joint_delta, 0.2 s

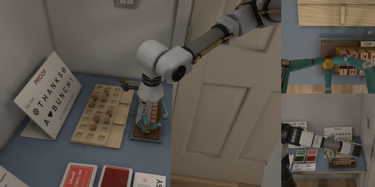R joints 48 65 -85 129 54 -76 165, 381 -260 57, 0 0 -100, -13 -99 0, 20, tips 0 -16 199, 14 9 199, -15 8 199. Torso joints 489. Base. Camera 138 265 691, 36 -68 -64, -86 -50 5

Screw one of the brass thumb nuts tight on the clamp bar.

R501499501500503498502501t500499500i501501500m499500500 B500500500
